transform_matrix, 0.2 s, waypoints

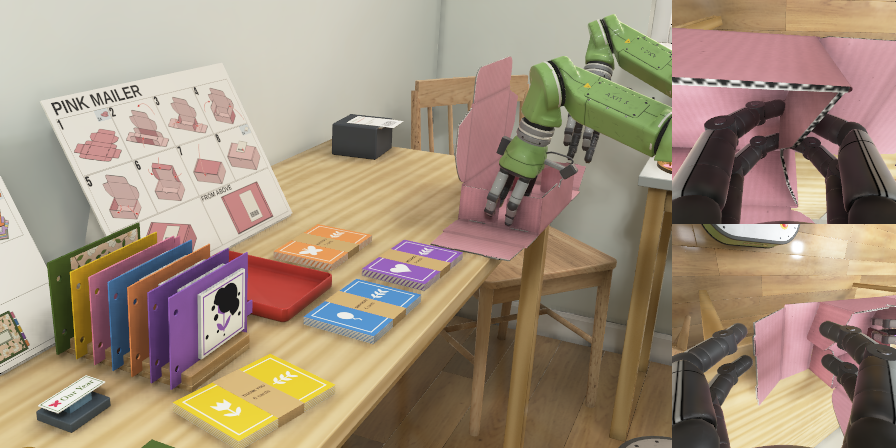R 401 -232 859, 3 51 -86, -4 86 51, 69, tips 18 -43 147, 18 42 147, -18 47 146, -18 -42 147. L 467 90 801, 27 -1 -96, 2 100 0, 0, tips 17 7 144, 18 -6 144, -18 -5 142, -18 8 142. Base. Camera 124 1471 1278, 41 -84 -34, -89 -45 2
right matrix: -0.999 -0.037 0.030 0.401 -0.016 0.860 0.511 -0.232 -0.045 0.510 -0.859 0.859; gripper: 0.069; thumb: 0.018 -0.043 0.147; index: 0.018 0.042 0.147; middle: -0.018 0.047 0.146; ring: -0.018 -0.042 0.147
left matrix: -0.963 0.020 0.268 0.467 0.018 1.000 -0.008 0.090 -0.268 -0.003 -0.963 0.801; gripper: 0.000; thumb: 0.017 0.007 0.144; index: 0.018 -0.006 0.144; middle: -0.018 -0.005 0.142; ring: -0.018 0.008 0.142
base: 0.000 0.000 0.000

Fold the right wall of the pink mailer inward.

right matrix: -0.995 -0.095 0.025 0.419 -0.069 0.855 0.514 -0.201 -0.070 0.510 -0.857 0.870; gripper: 0.073; thumb: 0.018 -0.045 0.146; index: 0.018 0.045 0.146; middle: -0.018 0.050 0.146; ring: -0.018 -0.045 0.146
left matrix: -0.970 0.023 0.242 0.462 0.023 1.000 -0.005 0.092 -0.242 0.000 -0.970 0.784; thumb: 0.019 -0.009 0.135; index: 0.018 0.018 0.130; middle: -0.018 0.019 0.130; ring: -0.018 -0.016 0.130
